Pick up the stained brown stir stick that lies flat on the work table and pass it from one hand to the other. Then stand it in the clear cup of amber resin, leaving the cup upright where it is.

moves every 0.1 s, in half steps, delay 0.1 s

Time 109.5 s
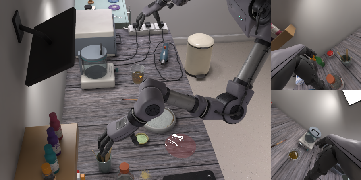C540 R518715629500600500401500489096t515488623i526605624m505606625r484606622l460602603e612677676 L487717427500600500599500511096t515512623i526395624m505394625r484394622l460398603e583698452

hold
Rm500498500
Rm500481499r501490501l500498501
Rm500456485r504458494l505476507
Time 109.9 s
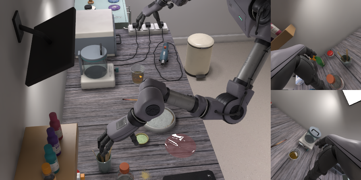C540 R518715629500600500401500489096t515488623i526605624m505605625r484606622l460602603e612677676 L487717427500600500599500511096t515512623i526395624m505394625r484394622l460398603e583698452

Rm500445462r505437467l511447495
Ri500499500m500459456r504449447l512440467
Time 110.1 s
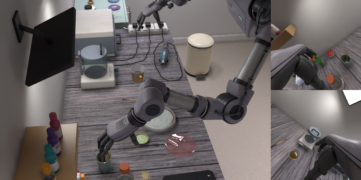C540 R518715629500600500401500489086t515488623i526605624m505573618r486577620l463587609e612677676 L487717427500600500599500511096t515512623i526395624m505394625r484394622l460398603e583698452

Rm500482469r501477457l507461453
Rr500496479l502489466
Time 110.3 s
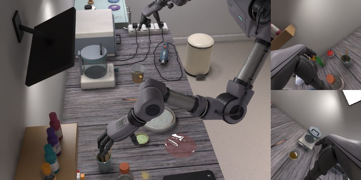C540 R518715629500600500401500489072t515488623i526604625m505546585r489540581l473540586e612677676 L487717427500600500599500511096t515512623i526395624m505394625r484394622l460398603e583697452

Ri500501500m500499494r500499493l499501485
Ri500499501m500500495r500500495l500501494
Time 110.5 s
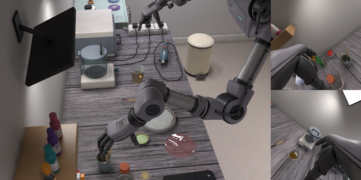C540 R518715629500600500401500489071t515488623i526604625m505544579r489539571l473537564e612677676 L487717427500600500599500511096t515512623i526395624m505394625r484394622l460398603e583697452

R498502499500498500500t500503501i499492501r500501496
R496508493500496500500t500507501i499488501l500500498
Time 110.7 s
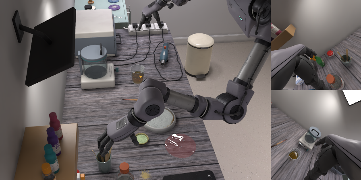C540 R518715629500600500401500489071t515488623i526604625m505544575r489539567l473537561e612677676 L487717427500600500599500511096t515512623i526395624m505394625r484394622l460398603e583697452

R492516484500490500500t500510501i499488500
R487526474500484500500t500511500i499490495
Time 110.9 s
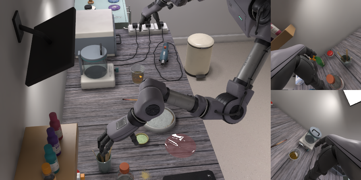C540 R518716628500600500401500487062t515493624i525595626m505544574r489540566l473537560e612681673 L487717428500600500599500511096t515512623i526395624m505394625r484394622l460398603e583698452

R482534468500476500500t500510498i499490491
R478538462500474500500t500511493i499490487
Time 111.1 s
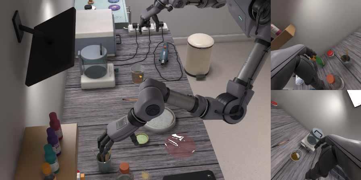C540 R516719625500600500402500480051t515500624i524587623m505544574r489540566l473537560e612690665 L487717427500600500599500511096t515512623i526395624m505394625r484394622l460398603e583698452

R475544457500470500500t500511489i499490489
R471546452500468500500t500510486i499491493
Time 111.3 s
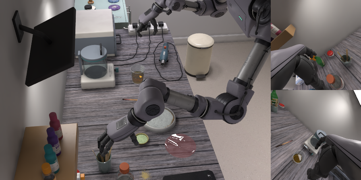C540 R514723621500600500404500470040t515507620i524580614m505544574r489540566l473537560e611699655 L487717427500600500599500511096t515512623i526395624m505394625r484394622l460398603e583698452

R471550450500466500500t500510490i499490497
R470550448500464500500t500510495i499493499
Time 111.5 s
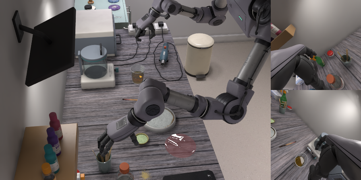C540 R511728615500600499409500459030t515514611i523574610m505544574r489540566l473537560e608706644 L487717427500600500599500511096t515512623i526395624m505394625r484394622l460398603e583698452

R470552448500464500500t500511499i499495500
R470552448500464502500t500505500i500496500
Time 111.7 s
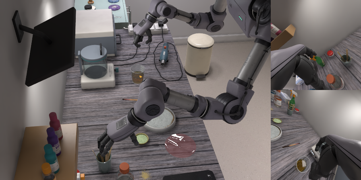C540 R508734610500600500415500447021t515520609i523569610m505544574r489540566l473537560e604710635 L487717427500600500599500511096t515512623i526395624m505394625r484394622l460398603e583698452

R470552448500464502500t500502500
R470552448500464500500
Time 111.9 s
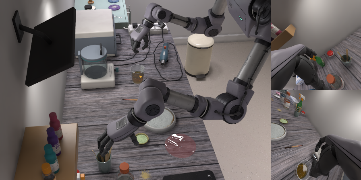C540 R505740604500600500423500437016t515524609i523567610m505544574r489540566l473537560e600713627 L487717427500600500599500511096t515512623i526395624m505394625r484394622l460398603e583698452

R468552446500464500500t500502500
R470552448500464500500t500499500i500499500
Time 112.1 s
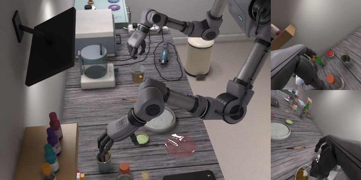C540 R501745599500600499432500427016t515524609i523566610m505544574r489540566l473537560e596714620 L487717427500600500599500511096t515512623i526395624m505394625r484394622l460398603e583698452

R470552448500464500500t501502499i500497499m500500499r500500499l500500499
R470554446500464502500t500501500i500501500m500499500r500500501l500500499
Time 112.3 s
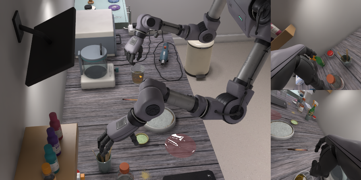C540 R498751593501600500442500419015t515525609i523565610m505544574r489540566l473537560e591714614 L487717427500600500599500511096t515512623i526395624m505394625r484394622l460398603e583698452

R470552446500464502500t500502500i500501500m500500501r500500501l500500501
R470554448500464500500m500500501l500500501
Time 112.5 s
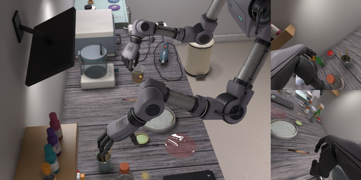C540 R495756587500600500453500412014t516526608i523565609m505543574r489540566l473538559e585714609 L487717427500600500599500511096t515512623i526395624m505394625r484394622l460398603e583698452

R468552448500464500500
R468552448500464502500r500500499
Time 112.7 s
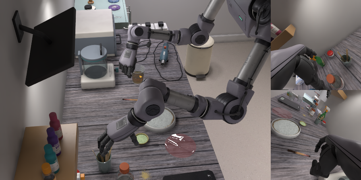C540 R492762582501600500465500406013t516526609i523566609m505544575r489540567l473537560e579712604 L487717427500600500599500511096t515512623i526395624m505394625r484394622l460398603e583698452

R471548450500466502500
R475540459500472500500
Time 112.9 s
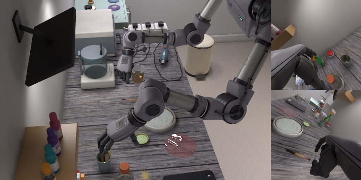C540 R489768576500600500478500403013t516527609i523566609m505544575r489540566l473537560e572709600 L487717427500600500599500511096t515512623i526395624m505394625r484394622l460398603e583698452

R482530469500480500500
R489520480500486502500
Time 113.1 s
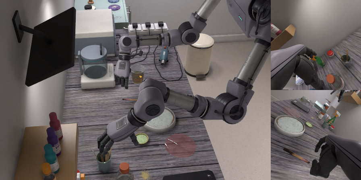C540 R487771572501600500487500401013t516527609i523566609m505544575r489540566l473537560e565706596 L487717427500600500599500511096t515512623i526395624m505394625r484394622l460398603e583698452

R495512487500492502500
R499504494500496500500
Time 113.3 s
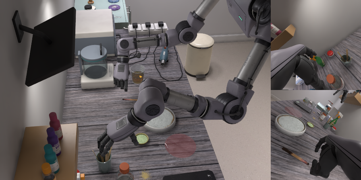C540 R486773570500600500492500400013t516527609i523566609m505544575r489540566l473537560e562703595 L487717427500600500599500511096t515512623i526395624m505394625r484394622l460398603e583698452

hold
R500500502
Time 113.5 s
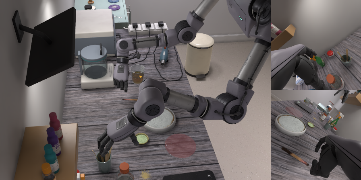C540 R486774570500600500493500400013t516527609i523566609m505544575r489540566l473537560e561703594 L487717427500600500599500511096t515512623i526395624m505394625r484394622l460398603e583698452

hold
R504508501
R514520499
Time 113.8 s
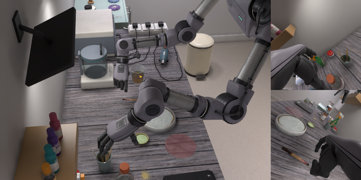C540 R486774570500600500492500400013t516527609i523566609m505544575r489540566l473537560e561703594 L487717427500600500599500511096t515512623i526395624m505394625r484394622l460398603e583698452

R526536498
R536550497
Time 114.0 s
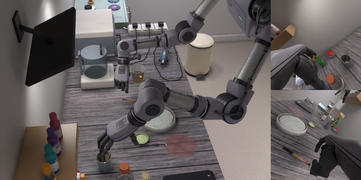C540 R487776570500600500492500400013t516527609i523566609m505544575r489540566l473537560e561703594 L487717427500600500599500511096t515512623i526395624m505394625r484394622l460398603e583697452

R538554497
R534554498500502500500
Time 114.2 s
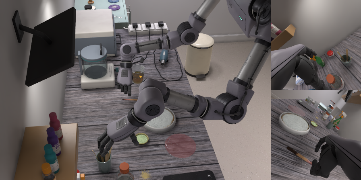C540 R491782570500600500492500400013t516527609i523566609m505544575r489540566l473537560e564705594 L487717427500600500599500511096t515512623i526395624m505394625r484394622l460398603e583697452

R524548498
R512540499
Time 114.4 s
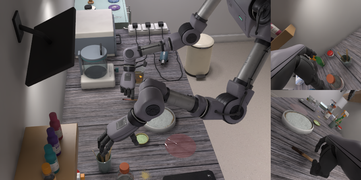C540 R495787569500600500492500400013t516527609i523566609m505544575r489540566l473537560e566706594 L487717427500600500599500511096t515512623i526395624m505394625r484394622l460398603e583697452

R506532499
R502524501
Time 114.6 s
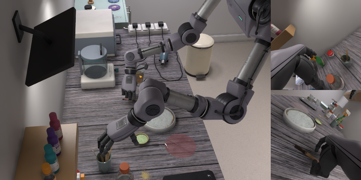C540 R496791569500600500492500400013t516527609i523566609m505544575r489540566l473537560e565705594 L487717427500600500599500511096t515512623i526395624m505394625r484394622l460398603e583697452

R500516502
R500512500
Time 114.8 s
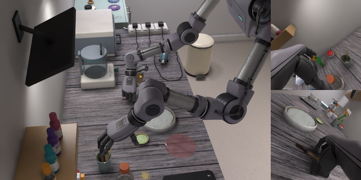C540 R496794569500600500492500400013t516527609i523566609m505544575r489540566l473537560e564704594 L487717427500600500599500511096t515512623i526395624m505394625r484394622l460398603e583698452

hold
R502506500
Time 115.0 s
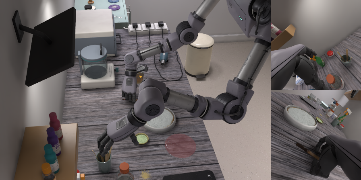C540 R496794569500600500491500400013t516527608i523565609m505544575r489540566l473537560e563704594 L487717428500600500599500511096t515512623i526395624m505394625r484394622l460398603e583697452

Ri500501501
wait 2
R502504500t500503501i500497501
R502502500t500504501i500496501
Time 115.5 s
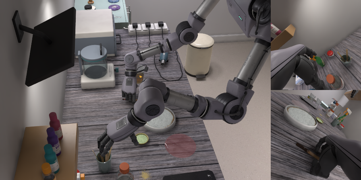C540 R496794569500600500492500400013t516527608i523565609m505544575r489540566l473537560e563704594 L487717428500600500599500511096t515512623i526395624m505394625r484394622l460398603e583698452

hold
Rt500503500i500496500
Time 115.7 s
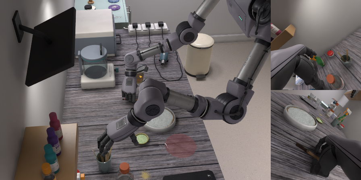C540 R496794569500600500491500400009t516530608i522562609m505544575r489540566l473537560e563704594 L487717427500600500599500511096t515512623i526395624m505394625r484394622l460398603e583698452

Ri500495500
Rt500502500
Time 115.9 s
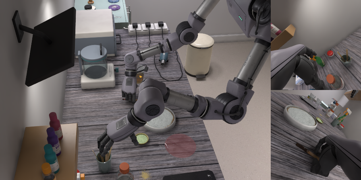C540 R496794569500600500491500400006t516531608i522560609m505544575r489540566l473537560e563704594 L487717427500600500599500511096t515512623i526395624m505394625r484394622l460398603e583698452

Rt500502501i500496501
Rt499503501i499496501
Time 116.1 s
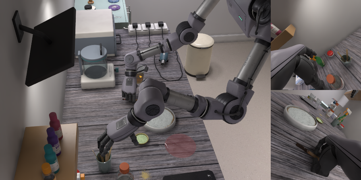C540 R496794569500600500491500400003t516532608i522557609m505544575r489540566l473537560e563704594 L487717427500600500599500511096t515512623i526395624m505394625r484394622l460398603e583698452

Rt499503501i499496501
Rt499504500i499495500
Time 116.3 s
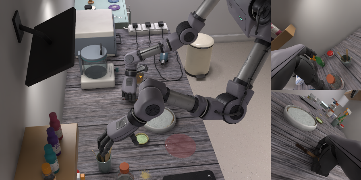C540 R496794569500600500491500400001t516534608i522555610m505544575r489540566l473537560e563704594 L487717427500600500599500511096t515512623i526395624m505394625r484394622l460398603e583697452

Rt500501499i500499499m500500499l500500499
R502504501t501503498i500497497m500500497r500500497l500500497
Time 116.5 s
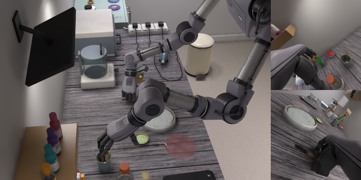C540 R496794569500600500491500400000t516534609i521554610m505544575r489540566l473537560e563704594 L487717427500600500599500511096t515512623i526395624m505394625r484394622l460398603e583697452

hold
R502500501t501505499i500496499m500500497r500500497l500500497 L502500508500502502500t500497501i500503501m500504500r500504500l501503501
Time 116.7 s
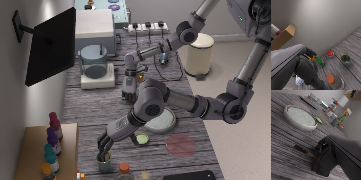C540 R496794569500600500491500400000t516534608i522554609m505544573r489540564l473538558e563704594 L487717427500600500599500511096t515512623i526395624m505394625r484394622l460398603e583698452

R502494500i500496499m500500497r500500497l500500498 L503500522501508504500t500493501i499507501m500507500r501507500l501505503
R502488500 L508502539502514508500t500490501i499510501m500510500r501510500l502507503
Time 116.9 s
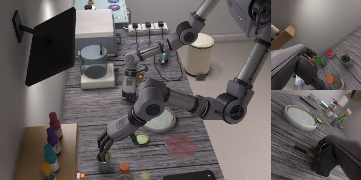C540 R496794569500600500491500400000t516534608i521554609m505544571r489540562l473538556e563704594 L487717428499600500600501510096t515511624i526396625m505396625r484396622l461400604e583698452

R500480500m500500497r500500497l500500498 L509502553502520510500t500489500i499510500m500511500r501510500l501506503
R500474500 L511502561503522512500t500490500i499510500m500511500r501511500l501505502
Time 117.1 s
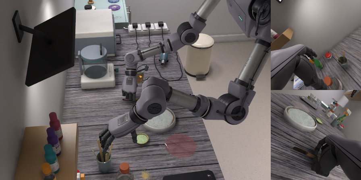C540 R496792569500600500492500400000t516535608i521554610m505544569r489540561l473538556e564705594 L488717433496600501600504504085t515503624i525404626m505402625r485403622l462404606e585699453

R498466499m500500497r500501498l500501498 L510500565503522512500t500490500i499510500m500511500r501511500l501506502
R499460496 L512500565503522512500t500489500i499510500m500511500r501511500l502508502
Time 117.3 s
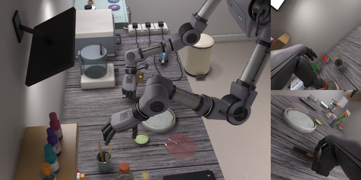C540 R496789569500600500491500400000t516535609i521554610m505544568r489540559l473538554e566706594 L488717440492600502600508496072t515497624i524410626m505410625r485409622l462407608e588701454

R497454495498502499500i500496497m500500497r500501499l500501499 L510502565503524514500t500488500i499510500m500511500r501511500l502509501
R495450487495504495500 L512502563503524514500t500489500i499511500m500511500r501511500l502510501
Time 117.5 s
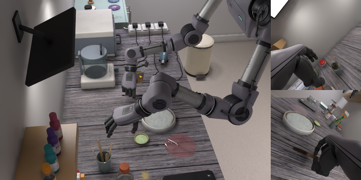C540 R496785569500600500491500400000t516535609i521554610m505544566r488541558l473538553e568707594 L489717447488599503598512488059t515490624i524417626m505417625r486416622l463413609e591703456

R493446479491508490500 L510502565503522512500t500499500i500503500m500501500r500505500l502509500
R488448470488510484500m500501499r500501499l500501499 L510500564503522512500t500493499i500504499m500502499r500505500l502509500
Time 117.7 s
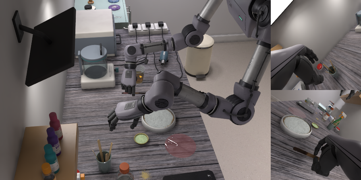C540 R495779567502600498489498401000t516534609i521554610m505544565r488541558l473539553e570708594 L490717453483598505596517480046t515484624i523423626m505423625r487423622l465419609e594705459

R484452463485514481500 L510502565503524512500t500501500i500503500m500502500r500502500l500501500
R483456455482516478500 L511502561503524512500t500497500i500505500m500505500r500503500l500501500
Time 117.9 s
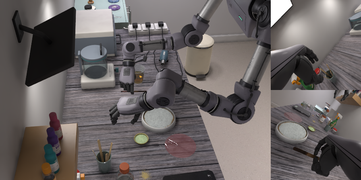C540 R494774564508599493485494401000t516534609i521554609m505544564r488542558l472539553e569707593 L491717460480598507594522472044t515482624i523424625m505422625r487425622l466425609e595707462

R481458449480518476500 L512502563503522514500t500497500m500504500l500502500
R479460448479518474500 L510502564503522514500t500491499i500504499m500501500
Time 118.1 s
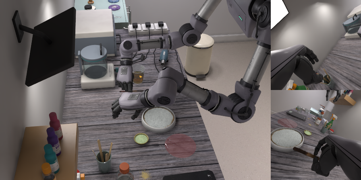C540 R493769558515598486478489403000t516534609i521554609m505545564r488542557l472540552e566705592 L492718467476597510590526464041t515482624i523427626m505426625r487426622l466424609e597709465

R478462446477520473500 L510502565503522512500t501481496i499509498m500504499
R478460446477520473500 L510500564503524512500t500500501i500499500m500501500
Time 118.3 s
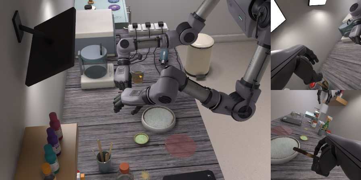C540 R491765552523595477471485406000t516534609i521554609m505545564r488542557l472540552e562703591 L493718474472595513585530458034t515477624i523429625m505427625r487427622l466426609e599711468

R480460445477520475500 L510500564503524512500t500505501
R480462445477520475500 L509502562503522512500
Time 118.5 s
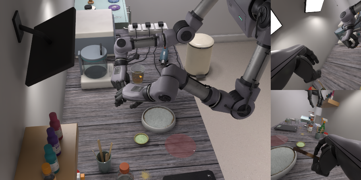C540 R489761546531590468462480410000t516534609i521554609m505545564r488542557l472540552e558701590 L494717481469594516580535451028t516472623i522431625m505428625r487427622l466426609e599712472

R480462443477520475500 L510502565503522512500
R480460445477520475500 L510502565503524514500
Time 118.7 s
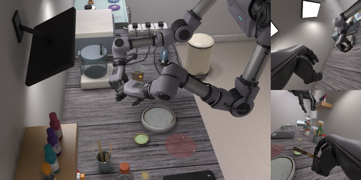C540 R488757540536583458454477414000t516534609i521554609m505545564r488542557l472540552e556698589 L495718487467592519574538445035t515478624i523428625m505428625r487427622l466426609e600713477

R482460445477520475500 L510502564503524514500
R483464447479520474500 L511502561503524512500
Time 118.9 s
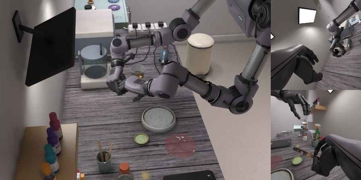C540 R486752534540576450446476420000t516534609i521554609m505545564r488542557l472540552e553696588 L495718494464590523567542439036t515478624i523427625m505428625r487427622l466426609e601714481

R480462445479520472500 L510502565503524512500
R481464449479518474500 L509500560503522512500
